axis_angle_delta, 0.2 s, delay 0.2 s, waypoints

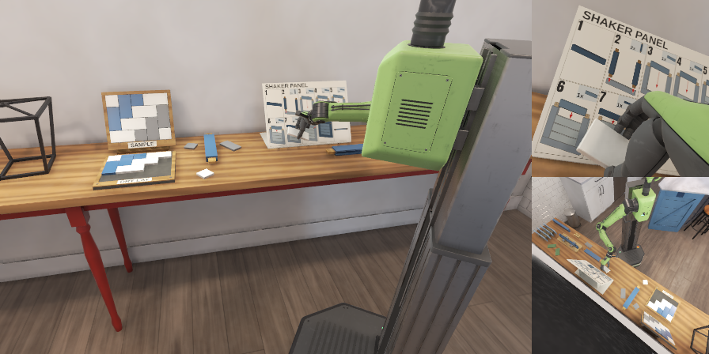R 452 -536 91, 37 -15 -92, 30 -91 27, 45, tips 14 16 124, 24 76 125, 6 76 126, -10 42 56. Base. Camera 85 741 628, 33 -80 -51, -92 -39 2

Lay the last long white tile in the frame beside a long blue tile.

position: 0.1 0.1 0.0; rotation: 0.87 0.40 -0.30 0.2; gripper: 3.1; thumb: 0.1 1.5 -0.2; index: -0.1 -0.6 -0.1; middle: 0.0 -0.8 -0.1; ring: 0.0 0.0 0.0
base: 0.9 0.0 4.6
